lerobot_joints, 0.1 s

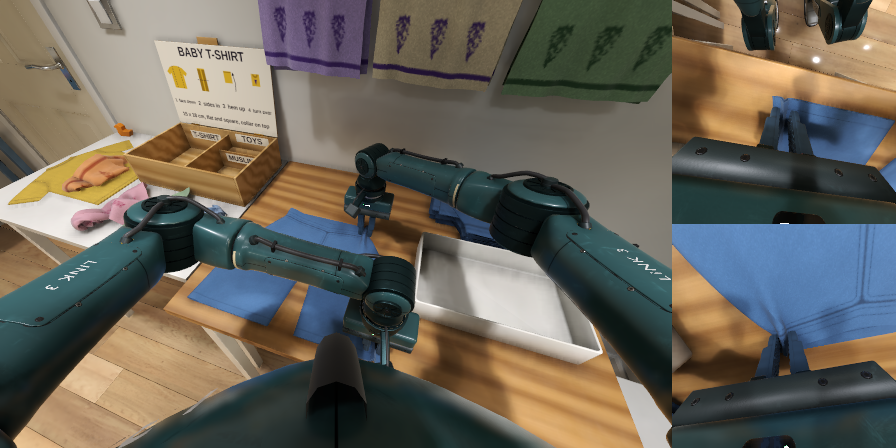R joints 76 8 -91 48 82 -80 59, 583 -78 796, -1 0 -100, 31 95 -1, 14. L joints 72 3 -100 104 70 -84 86, 290 -70 794, 1 0 -100, 31 95 0, 13. Torso joints 362. Base. Head 0 45. Camera 110 0 1293, 71 0 -71, 0 -100 0
{"right_j1.pos": 76.5, "right_j2.pos": 8.3, "right_j3.pos": -91.2, "right_j4.pos": 48.0, "right_j5.pos": 82.4, "right_j6.pos": -79.5, "right_j7.pos": 58.7, "right_grip.pos": 12, "left_j1.pos": 72.5, "left_j2.pos": 2.6, "left_j3.pos": -100.4, "left_j4.pos": 104.5, "left_j5.pos": 69.7, "left_j6.pos": -83.9, "left_j7.pos": 86.3, "left_grip.pos": 12, "t1.pos": 362.3, "forward.pos": 0.0, "left.pos": 0.0, "turn_left.pos": 0.0, "pan.pos": 0.1, "tilt.pos": 45.0}

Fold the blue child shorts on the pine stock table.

{"right_j1.pos": 76.2, "right_j2.pos": 7.5, "right_j3.pos": -91.2, "right_j4.pos": 46.8, "right_j5.pos": 82.3, "right_j6.pos": -79.3, "right_j7.pos": 58.3, "right_grip.pos": 6, "left_j1.pos": 72.2, "left_j2.pos": 3.1, "left_j3.pos": -100.5, "left_j4.pos": 104.4, "left_j5.pos": 69.9, "left_j6.pos": -83.6, "left_j7.pos": 85.7, "left_grip.pos": 6, "t1.pos": 361.9, "forward.pos": -0.1, "left.pos": 0.0, "turn_left.pos": 0.0, "pan.pos": 0.1, "tilt.pos": 45.0}
